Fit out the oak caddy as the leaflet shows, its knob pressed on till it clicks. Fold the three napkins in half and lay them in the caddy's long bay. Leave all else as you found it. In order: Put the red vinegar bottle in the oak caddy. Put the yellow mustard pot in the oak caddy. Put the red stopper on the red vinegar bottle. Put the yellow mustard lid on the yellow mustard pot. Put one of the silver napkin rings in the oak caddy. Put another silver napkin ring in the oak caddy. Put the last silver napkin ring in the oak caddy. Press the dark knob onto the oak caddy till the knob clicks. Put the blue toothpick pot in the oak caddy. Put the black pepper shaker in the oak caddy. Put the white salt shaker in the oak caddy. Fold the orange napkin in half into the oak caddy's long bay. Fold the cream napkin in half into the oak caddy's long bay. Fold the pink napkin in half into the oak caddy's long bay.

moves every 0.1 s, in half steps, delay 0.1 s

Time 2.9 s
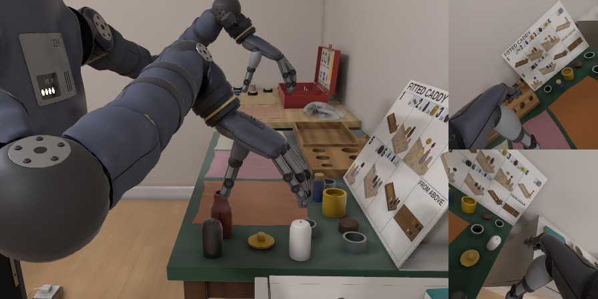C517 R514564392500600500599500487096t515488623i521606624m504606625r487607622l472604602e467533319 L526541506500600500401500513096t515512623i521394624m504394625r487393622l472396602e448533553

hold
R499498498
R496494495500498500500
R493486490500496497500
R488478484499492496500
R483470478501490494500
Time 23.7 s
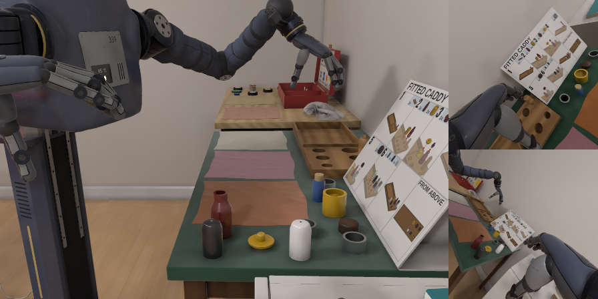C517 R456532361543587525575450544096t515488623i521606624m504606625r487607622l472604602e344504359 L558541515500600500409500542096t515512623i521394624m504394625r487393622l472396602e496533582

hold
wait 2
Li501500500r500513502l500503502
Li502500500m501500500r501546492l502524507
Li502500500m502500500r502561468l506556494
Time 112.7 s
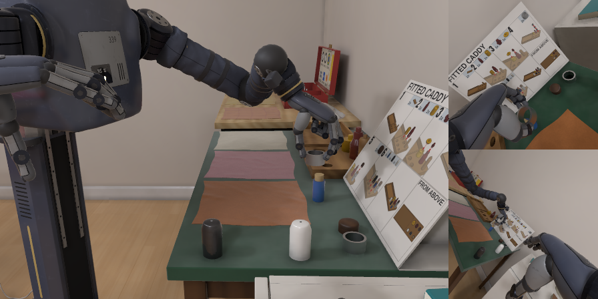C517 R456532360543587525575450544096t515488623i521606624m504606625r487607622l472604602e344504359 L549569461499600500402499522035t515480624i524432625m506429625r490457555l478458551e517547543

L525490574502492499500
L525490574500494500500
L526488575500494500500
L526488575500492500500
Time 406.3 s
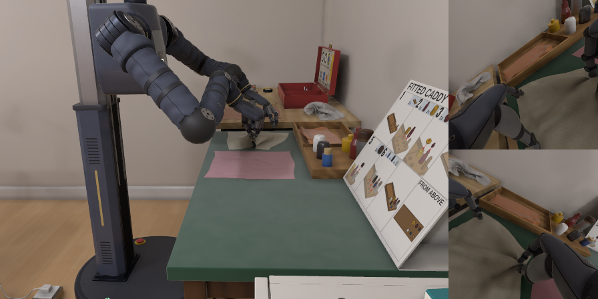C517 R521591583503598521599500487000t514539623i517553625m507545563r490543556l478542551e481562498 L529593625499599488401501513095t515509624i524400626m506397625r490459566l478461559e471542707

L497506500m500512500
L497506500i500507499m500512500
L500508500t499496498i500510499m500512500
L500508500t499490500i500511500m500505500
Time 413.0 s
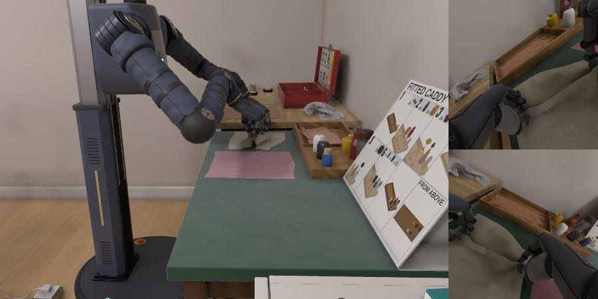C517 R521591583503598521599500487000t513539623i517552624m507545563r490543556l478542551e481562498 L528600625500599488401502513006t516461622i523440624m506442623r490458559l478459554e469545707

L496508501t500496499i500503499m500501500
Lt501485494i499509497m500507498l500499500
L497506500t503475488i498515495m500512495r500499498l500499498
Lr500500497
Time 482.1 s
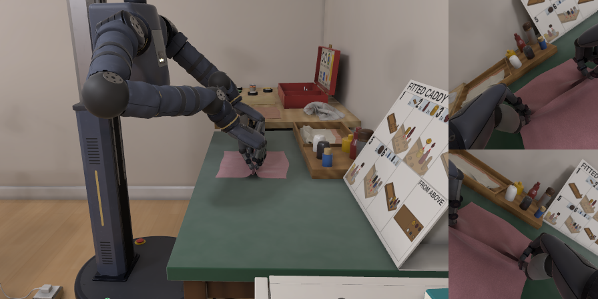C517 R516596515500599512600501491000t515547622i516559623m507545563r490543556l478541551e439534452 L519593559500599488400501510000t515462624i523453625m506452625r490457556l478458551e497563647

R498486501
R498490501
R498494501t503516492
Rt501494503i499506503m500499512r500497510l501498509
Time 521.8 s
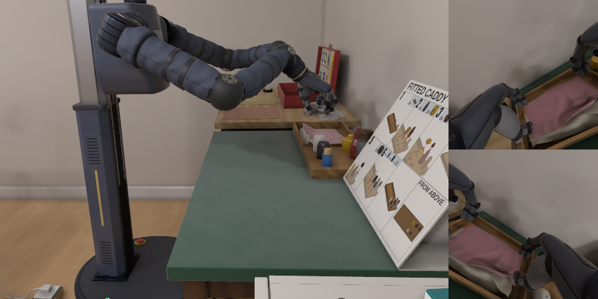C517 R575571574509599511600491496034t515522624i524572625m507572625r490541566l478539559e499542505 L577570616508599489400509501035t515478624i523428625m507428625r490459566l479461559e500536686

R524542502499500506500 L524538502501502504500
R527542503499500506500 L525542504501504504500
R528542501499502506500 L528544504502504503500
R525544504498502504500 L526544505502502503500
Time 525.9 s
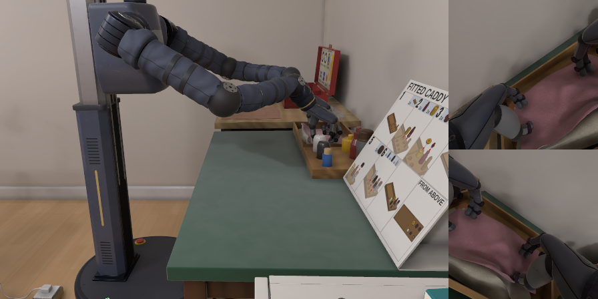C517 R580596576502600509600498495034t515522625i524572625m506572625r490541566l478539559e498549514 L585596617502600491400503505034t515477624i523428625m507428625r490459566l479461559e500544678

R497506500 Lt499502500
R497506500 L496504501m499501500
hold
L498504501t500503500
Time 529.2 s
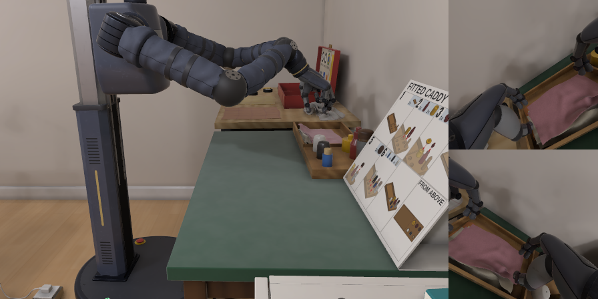C517 R573569576502600509600499495037t515521624i524573625m507573625r490540566l479539560e501540509 L578569618502600491400502505038t515479625i523426625m507427625r490459566l479461559e501534685

R486474501499500498500t500475499i500522500m500526500 L488482501500500497500t500526499i500478500m500474500
R478462501499502496500t500481498i500516499m500519500 L486476501t500519498i500484499m500481500
R473454500498502494500 L483472500500502497500i500492499
R466450495498500494500i500505499 L480466500500502497500i500495499
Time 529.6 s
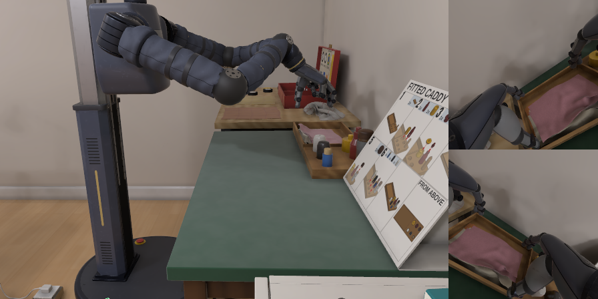C517 R570563576504600508600496494095t515492624i524601625m507603625r490540566l479539560e501539508 L576565618503600492400504505096t515509624i524399625m507397626r490459566l479461559e501534686

R462448489498500494500t500498500 L477462502499502496500
R458454477496502495500e497482470 L474460502501500494500
R457464465 L470462503502500496500
R457476455496500498500 L470466503
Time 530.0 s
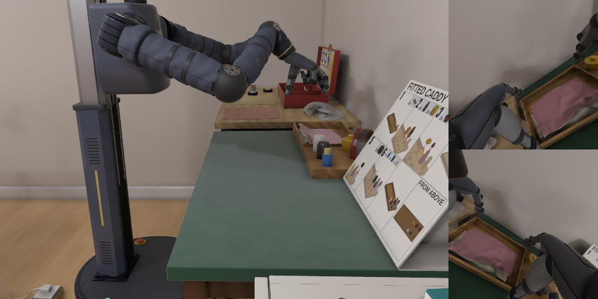C517 R562553573509599506599491493096t515488623i524606624m507606625r490540566l479539560e501536503 L571557618507599492400507506096t515512623i524395625m507394625r490459566l479461559e499531689

R457484449 L470470503500502497500
R458486447499500498500 L468474504502502496500
R458486447499500498500 L465478506502500496500
R458488447496500498500 L463480507503500498500
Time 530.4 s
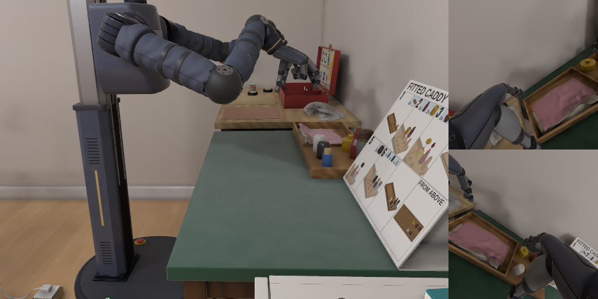C517 R553548563511599504599489493096t515488623i524606624m507606625r490540566l479539560e497536493 L565551619509599493401510507096t515512623i524395625m507394625r490459566l479461559e498529692

R458488447496502498500 L462484509503500498500
R458488447 L460484507503500498500
R458488447497500500500 L460484507503500498500
R458486447496500498500e464486447 L460484507502500496500
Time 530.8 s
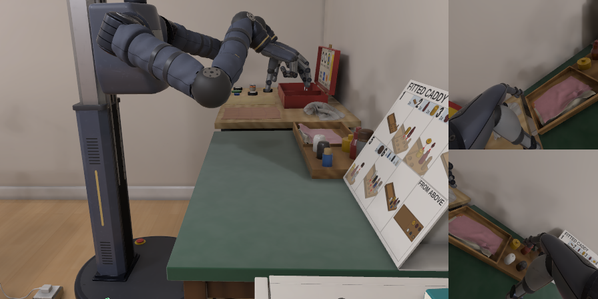C517 R544546551513599503599487493096t515488623i524606624m507606625r490540566l479539560e490536482 L556547621512599495401512507096t515512623i524395625m507394625r490459566l479461559e495528696

R458486447496500498500 L460484507502500496500
R461486447 L459486508503500498500e489486516
R459488448499500498500 L460486507503500498500
R461490451498500497500 L465486506
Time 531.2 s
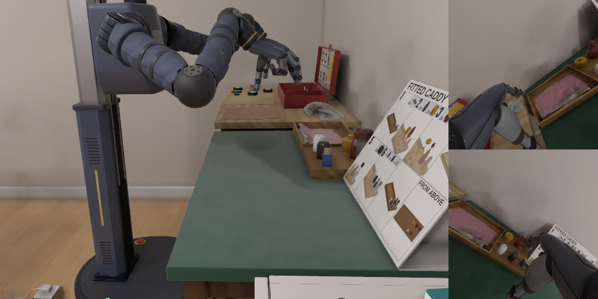C517 R535543540515599500599485493096t515488623i524606624m507606625r490540566l479539560e482534471 L548544622515599497401515507096t515512623i524395625m507394625r490459566l479461559e493526699

R465490456 L466486505502500499500
R474492465497502500500 L472490506502500499500
R480494473 L481492504502500499500
R487496482 L488494504502500499500
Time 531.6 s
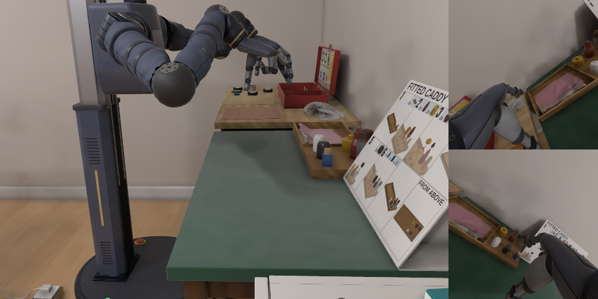C517 R528541530517599499598483493096t515488623i524606624m507606625r490540566l479539560e472531463 L541541623517599498402517507096t515512623i524395625m507394625r490459566l479461559e491524701

R492498489 L491496502
hold
hold
R500500500
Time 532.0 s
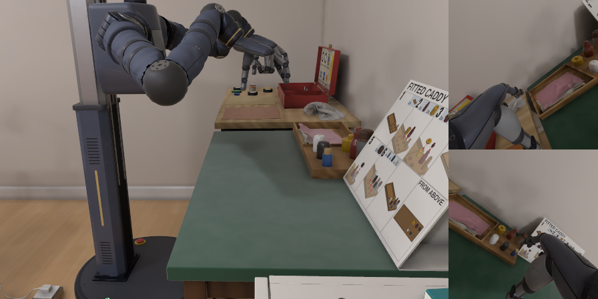C517 R526540527516599499598484492096t515488623i524606624m507606625r490540566l479539560e468530460 L539540624517598499402517507096t515512623i524395625m507394625r490459566l479461559e490524702

hold
hold
hold
hold
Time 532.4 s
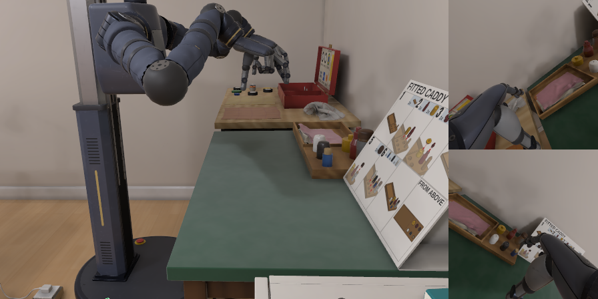C517 R526540527516599498598484492096t515488623i524606624m507606625r490540566l479539560e468530460 L539540624517599499402517507096t515512623i524395625m507394625r490459566l479461559e491524702

hold
hold
hold
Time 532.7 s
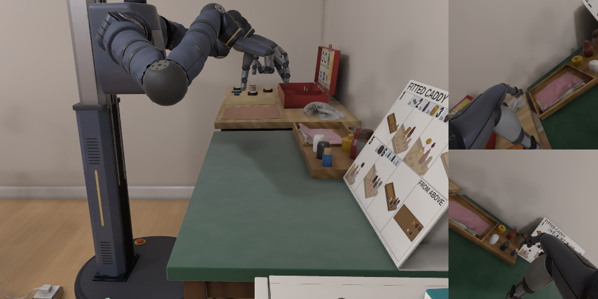C517 R526540527516599498598484492096t515488623i524606624m507606625r490540566l479539560e468530460 L539540624517599499402517507096t515512623i524395625m507394625r490459566l479461559e491524702

hold
hold
hold
hold
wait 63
done
